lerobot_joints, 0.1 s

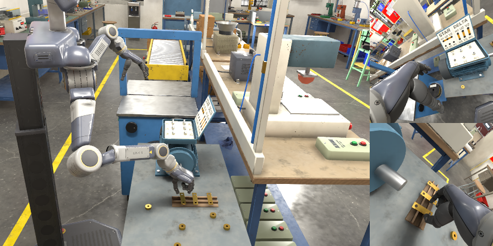R joints 91 44 -111 91 17 -46 43, 452 -348 801, 0 0 -100, 97 -26 0, 20, tips 15 22 124, 15 71 125, 7 44 74, -10 40 66, -21 39 60. L joints -88 81 51 130 -85 -96 -36, 351 88 1182, 0 0 -100, -100 0 0, 96, tips 15 12 123, 21 -106 124, 4 -106 125, -13 -107 122, -28 -104 102. Torso joints 660. Base. Camera 10 -1350 1631, 36 83 -42, 93 -37 5
{"right_j1.pos": 91.2, "right_j2.pos": 43.5, "right_j3.pos": -111.4, "right_j4.pos": 90.6, "right_j5.pos": 16.5, "right_j6.pos": -45.7, "right_j7.pos": 43.0, "right_grip.pos": 21, "right_thumb_x.pos": 14.7, "right_thumb_y.pos": 22.3, "right_thumb_z.pos": 124.0, "right_index_x.pos": 15.3, "right_index_y.pos": 71.3, "right_index_z.pos": 125.4, "right_middle_x.pos": 6.5, "right_middle_y.pos": 43.8, "right_middle_z.pos": 74.2, "right_ring_x.pos": -10.2, "right_ring_y.pos": 39.9, "right_ring_z.pos": 66.3, "right_little_x.pos": -21.0, "right_little_y.pos": 39.0, "right_little_z.pos": 59.7, "left_j1.pos": -88.5, "left_j2.pos": 81.4, "left_j3.pos": 51.0, "left_j4.pos": 130.0, "left_j5.pos": -85.1, "left_j6.pos": -96.2, "left_j7.pos": -35.6, "left_grip.pos": 100, "left_thumb_x.pos": 15.0, "left_thumb_y.pos": 12.0, "left_thumb_z.pos": 123.1, "left_index_x.pos": 21.1, "left_index_y.pos": -105.6, "left_index_z.pos": 124.2, "left_middle_x.pos": 4.0, "left_middle_y.pos": -106.2, "left_middle_z.pos": 125.3, "left_ring_x.pos": -12.6, "left_ring_y.pos": -106.9, "left_ring_z.pos": 121.5, "left_little_x.pos": -28.2, "left_little_y.pos": -104.4, "left_little_z.pos": 102.2, "t1.pos": 660.3, "forward.pos": 0.0, "left.pos": 0.0, "turn_left.pos": 0.0}

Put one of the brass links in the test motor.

{"right_j1.pos": 91.6, "right_j2.pos": 43.8, "right_j3.pos": -111.5, "right_j4.pos": 91.6, "right_j5.pos": 16.8, "right_j6.pos": -46.4, "right_j7.pos": 42.9, "right_grip.pos": 21, "right_thumb_x.pos": 14.7, "right_thumb_y.pos": 22.1, "right_thumb_z.pos": 124.1, "right_index_x.pos": 15.0, "right_index_y.pos": 71.8, "right_index_z.pos": 126.1, "right_middle_x.pos": 6.5, "right_middle_y.pos": 43.8, "right_middle_z.pos": 74.3, "right_ring_x.pos": -10.3, "right_ring_y.pos": 40.2, "right_ring_z.pos": 65.5, "right_little_x.pos": -20.7, "right_little_y.pos": 38.9, "right_little_z.pos": 59.7, "left_j1.pos": -88.4, "left_j2.pos": 81.4, "left_j3.pos": 51.1, "left_j4.pos": 129.9, "left_j5.pos": -85.1, "left_j6.pos": -96.2, "left_j7.pos": -35.6, "left_grip.pos": 100, "left_thumb_x.pos": 15.0, "left_thumb_y.pos": 11.9, "left_thumb_z.pos": 123.1, "left_index_x.pos": 21.1, "left_index_y.pos": -105.6, "left_index_z.pos": 124.2, "left_middle_x.pos": 4.0, "left_middle_y.pos": -106.2, "left_middle_z.pos": 125.3, "left_ring_x.pos": -12.6, "left_ring_y.pos": -106.9, "left_ring_z.pos": 121.5, "left_little_x.pos": -28.2, "left_little_y.pos": -104.3, "left_little_z.pos": 102.2, "t1.pos": 660.2, "forward.pos": 0.1, "left.pos": -0.1, "turn_left.pos": 0.0}
